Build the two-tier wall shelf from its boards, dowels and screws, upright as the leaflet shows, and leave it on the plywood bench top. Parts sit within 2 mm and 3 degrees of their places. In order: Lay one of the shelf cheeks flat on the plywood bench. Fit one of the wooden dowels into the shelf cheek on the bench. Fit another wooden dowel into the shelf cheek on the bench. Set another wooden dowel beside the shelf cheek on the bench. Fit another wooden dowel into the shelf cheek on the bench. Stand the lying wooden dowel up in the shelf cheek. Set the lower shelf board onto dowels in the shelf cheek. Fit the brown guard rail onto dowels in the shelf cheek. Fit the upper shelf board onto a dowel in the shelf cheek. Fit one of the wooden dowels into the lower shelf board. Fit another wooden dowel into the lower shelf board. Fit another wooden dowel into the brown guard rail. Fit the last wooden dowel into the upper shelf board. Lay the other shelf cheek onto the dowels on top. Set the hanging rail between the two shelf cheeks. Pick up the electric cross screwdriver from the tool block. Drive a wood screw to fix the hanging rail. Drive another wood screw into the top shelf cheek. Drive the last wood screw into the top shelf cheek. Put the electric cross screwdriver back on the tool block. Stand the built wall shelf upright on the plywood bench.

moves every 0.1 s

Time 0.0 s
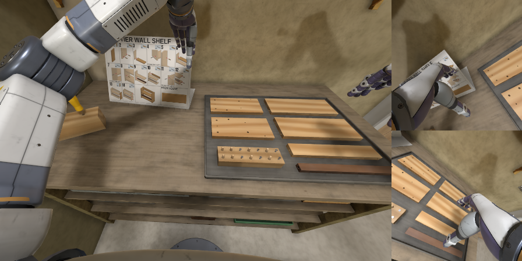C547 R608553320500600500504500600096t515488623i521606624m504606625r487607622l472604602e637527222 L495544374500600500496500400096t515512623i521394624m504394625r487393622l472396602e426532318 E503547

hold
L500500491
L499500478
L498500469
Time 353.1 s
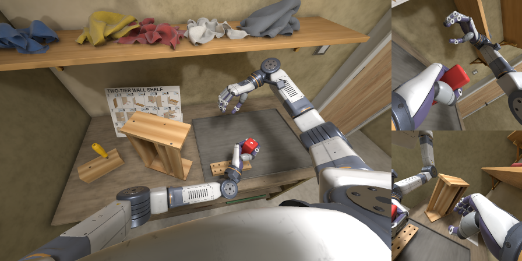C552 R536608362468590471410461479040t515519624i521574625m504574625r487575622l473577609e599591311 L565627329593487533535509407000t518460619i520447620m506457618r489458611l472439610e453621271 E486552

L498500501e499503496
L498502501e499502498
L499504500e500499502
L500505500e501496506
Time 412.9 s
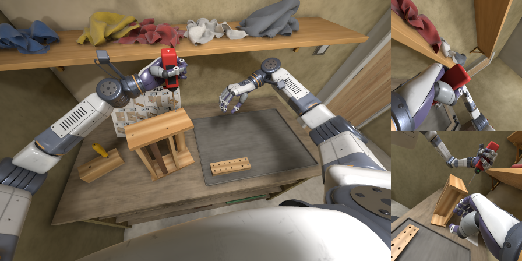C552 R536607362467590471410461479030t515524624i521569625m504569626r488570622l472572609e603585312 L491555352598491483484511402000t521459619i521446620m506457618r489458611l472440610e389586278 E486552

hold
hold
hold
hold
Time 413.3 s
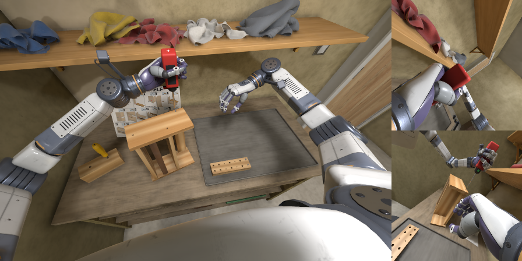C552 R536607362467590471410461479030t515524624i521569625m504569626r488570622l472572609e603585312 L491555352598491483484511402000t521459619i521446620m506457618r489458611l472440610e389586278 E486552

hold
hold
hold
hold
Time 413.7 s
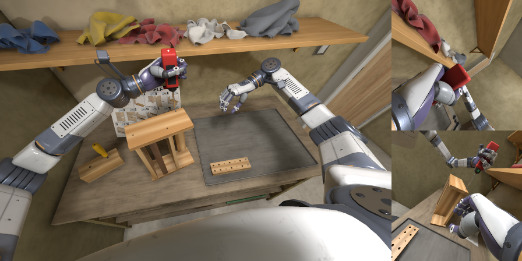C552 R536607362467590471410461479030t515524624i521569625m504569626r488570622l472572609e603585312 L491555352598491483484511402000t521459619i521446620m506457618r489458611l472440610e389586278 E486552

hold
hold
hold
hold
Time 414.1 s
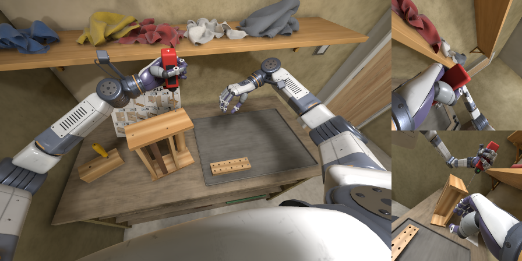C552 R536607362467590471410461479030t515524624i521569625m504569626r488570622l472572609e603585312 L491555352598491483484511402000t521459619i521446620m506457618r489458611l472440610e389586278 E486552

hold
hold
hold
hold
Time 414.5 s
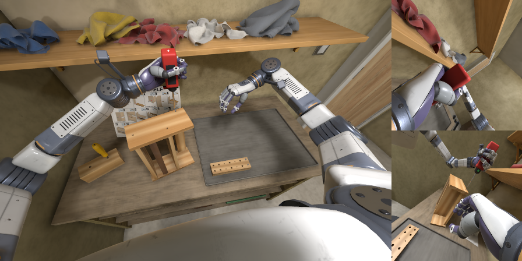C552 R536607362467590471410461479030t515524624i521569625m504569626r488570622l472572609e603585312 L491555352598491483484511402000t521459619i521446620m506457618r489458611l472440610e389586278 E486552

hold
hold
hold
hold
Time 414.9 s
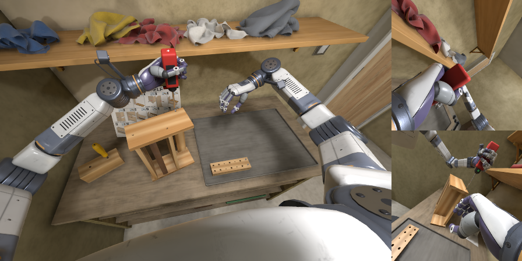C552 R536607362467590471410461479030t515524624i521569625m504569626r488570622l472572609e603585312 L491555352598491483484511402000t521459619i521446620m506457618r489458611l472440610e389586278 E486552

hold
hold
hold
hold
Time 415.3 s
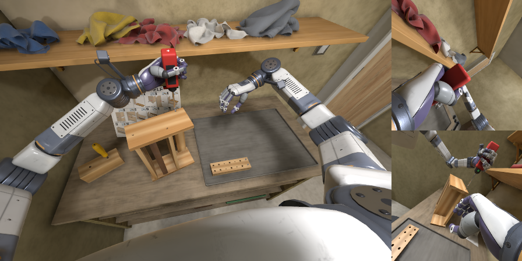C552 R536607362467590471410461479030t515524624i521569625m504569626r488570622l472572609e603585312 L491555352598491483484511402000t521459619i521446620m506457618r489458611l472440610e389586278 E486552

hold
hold
hold
hold
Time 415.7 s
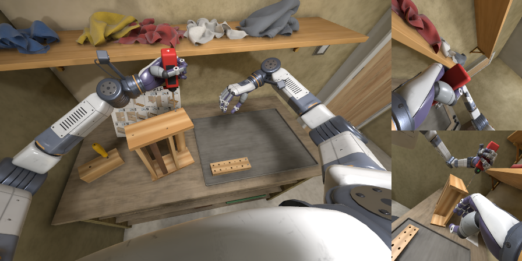C552 R536607362467590471410461479030t515524624i521569625m504569626r488570622l472572609e603585312 L491555352598491483484511402000t521459619i521446620m506457618r489458611l472440610e389586278 E486552

hold
hold
hold
hold
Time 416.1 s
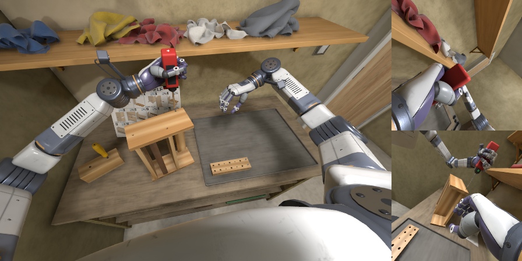C552 R536607362467590471410461479030t515524624i521569625m504569626r488570622l472572609e603585312 L491555352598491483484511402000t521459619i521446620m506457618r489458611l472440610e389586278 E486552

L498509504
L499506504
L499503504
L499500503
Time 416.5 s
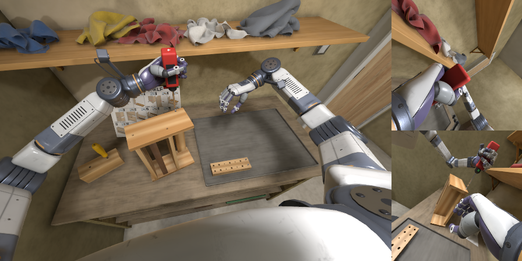C552 R536607362467590471410461479030t515524624i521569625m504569626r488570622l472572609e603585311 L492554352598490482483510402000t520459619i521446620m506457618r489458611l472440610e389586277 E486552

L499499502
L500499502
hold
hold
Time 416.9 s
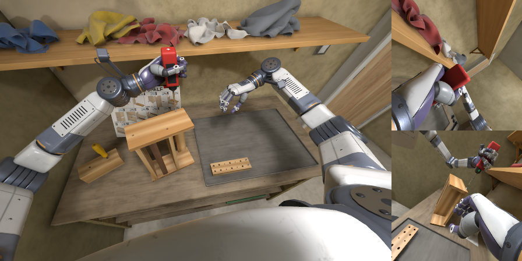C552 R536607362467590471410461479030t515524624i521569625m504569626r488570622l472572609e604585311 L491554353598489482483509402000t520459619i521446620m506457618r489458611l472439610e390586277 E486552

hold
hold
hold
L500499499
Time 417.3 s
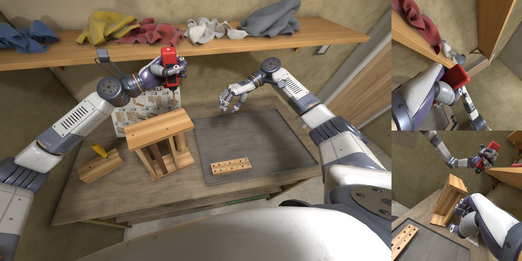C552 R536607362467590471410461479030t515524624i521569625m504569626r488570622l472572609e604585311 L492554353598489482483509402000t520459619i521446620m506457618r489458611l472439610e390587277 E486552

L500498498
hold
L499498498
L499500499e497497499
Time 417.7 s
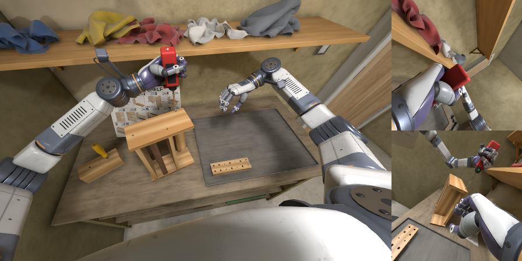C552 R536607362467590471410461479030t515524624i521569625m504569626r488570622l472572609e604585311 L491553352598488482483509402000t519459619i521446620m506457618r489458611l472439610e389586277 E486552

L499501499e498498499
L500502500e499500499
L500502500e500501499
L501503500e500501500
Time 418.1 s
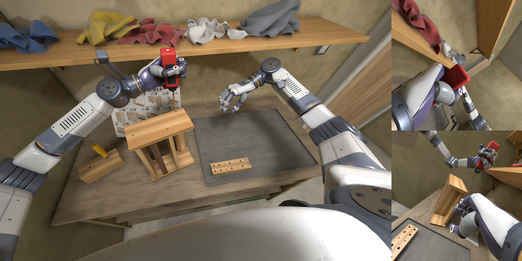C552 R536607362467590471410461479030t515524624i521569625m504569626r488570622l472572609e604585311 L491554352598489482483509402000t520459619i521446620m506457618r489458611l472439610e389587277 E486552

L501504501e501502500
L500505501e501503499
L500506502e502504499
L500507502e502505499
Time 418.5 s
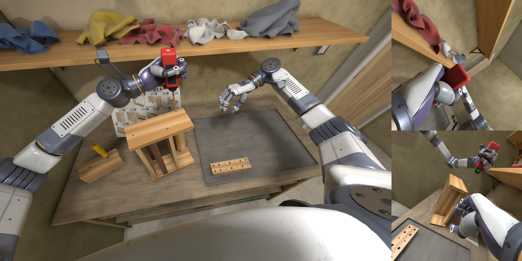C552 R536607362467590471410461479030t515524624i521569625m504569626r488570622l472572609e603585311 L491554353598489482483510402000t520459619i521446620m506457618r489458611l472439610e389586277 E486552

L500508503e503506499
L500509503e503508498
L500510503e503509498
L501511502e504510498
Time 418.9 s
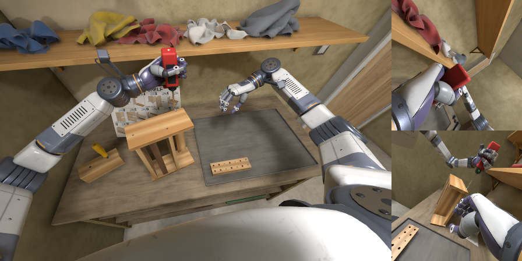C552 R536607362467590471410461479030t515524624i521569625m504569626r488570622l472572609e603585312 L491554353598491483484510402000t520459619i521446620m506457618r489458611l472439610e389586278 E486552

L500511503e504510497
L500512503e504511497
Le504512497
L500512503
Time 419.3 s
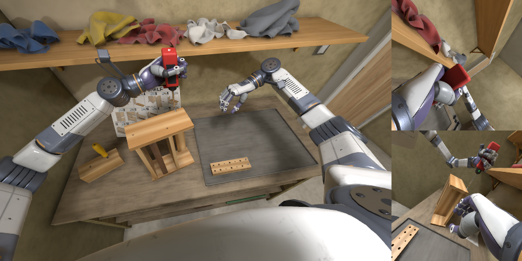C552 R536607362467590471410461479030t515524624i521569625m504569626r488570622l472572609e603585312 L492555353598491483484511402000t520459619i521446620m506457618r489458611l472439610e389586278 E486552

hold
L499513503
hold
hold
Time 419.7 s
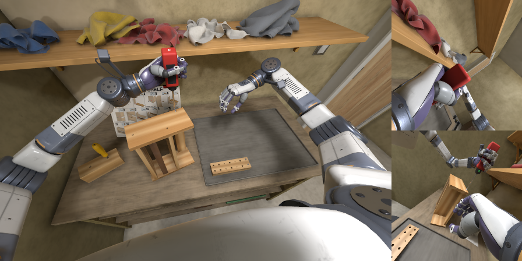C552 R536607362467590471410461479030t515524624i521569625m504569626r488570622l472572609e603585312 L492555353598491483484511402000t520459619i521446620m506457618r489458611l473440610e389586278 E486552

hold
hold
hold
hold
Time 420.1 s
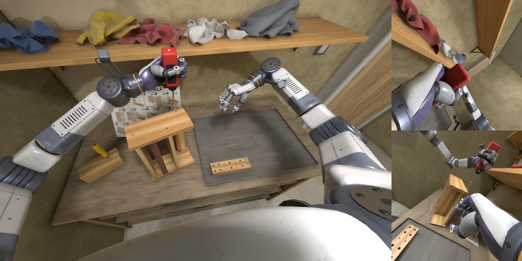C552 R536607362467590471410461479030t515524624i521569625m504569626r488570622l472572609e603585312 L492555353598492483484511402000t520459618i521446620m506457618r489458611l473440610e389586278 E486552

hold
hold
hold
hold
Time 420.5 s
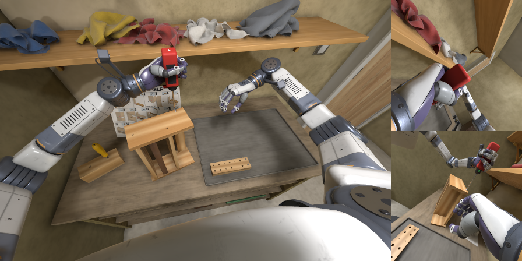C552 R536607362467590471410461479030t515524624i521569625m504569626r488570622l472572609e603585312 L491555353598491483484511402000t520459618i521446620m506457618r489458611l473440610e389586278 E486552

hold
hold
hold
hold
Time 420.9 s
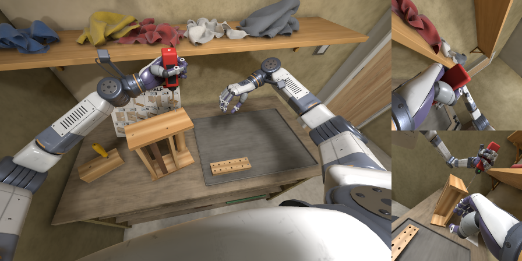C552 R536607362467590471410461479030t515524624i521569625m504569626r488570622l472572609e603585312 L491555353598491483484511402000t520459618i521446620m506457618r489458611l473440610e389586278 E486552

hold
hold
hold
hold
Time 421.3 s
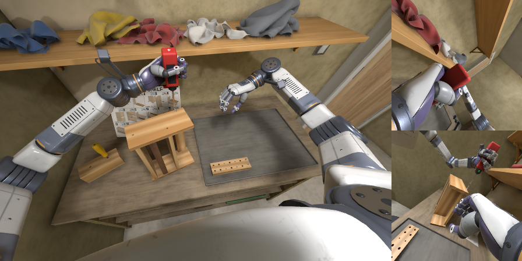C552 R536607362467590471410461479030t515524624i521569625m504569626r488570622l472572609e603585312 L492555353598491483484511402000t520459618i521446620m506457618r489458611l473440610e389586278 E486552

hold
hold
hold
hold
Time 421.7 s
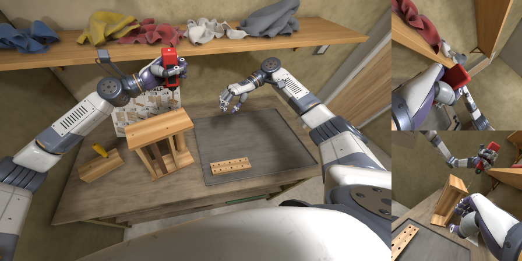C552 R536607362467590471410461479030t515524624i521569625m504569626r488570622l472572609e603585312 L492555353598491483484511402000t520459618i521446620m506457618r489458611l473440610e389586278 E486552

hold
hold
hold
hold
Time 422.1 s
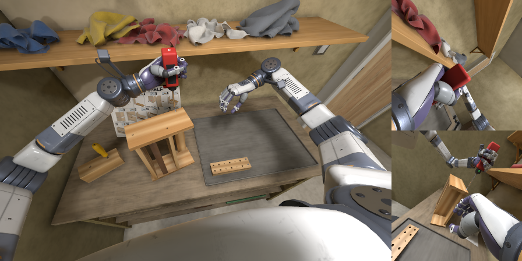C552 R536607362467590471410461479030t515524624i521569625m504569626r488570622l472572609e603585312 L492555353598491483484511402000t520459618i521446620m506457618r489458611l473440610e389586278 E486552

hold
hold
hold
hold
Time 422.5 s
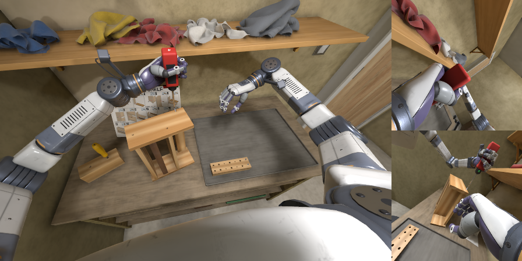C552 R536607362467590471410461479030t515524624i521569625m504569626r488570622l472572609e603585312 L492555353598491483484511402000t520459618i521446620m506457618r489458611l473440610e389586278 E486552

hold
hold
hold
hold
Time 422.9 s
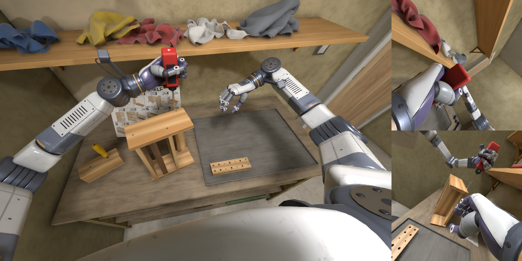C552 R536607362467590471410461479030t515524624i521569625m504569626r488570622l472572609e603585312 L492555353598491483484511402000t520459618i521446620m506457618r489458611l473440610e389586278 E486552

hold
hold
hold
hold
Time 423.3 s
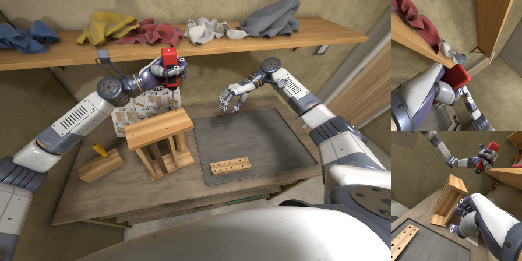C552 R536607362467590471410461479030t515524624i521569625m504569626r488570622l472572609e603585312 L492555353598491483484511402000t520459618i521446620m506457618r489458611l473440610e389586278 E486552

hold
hold
hold
hold
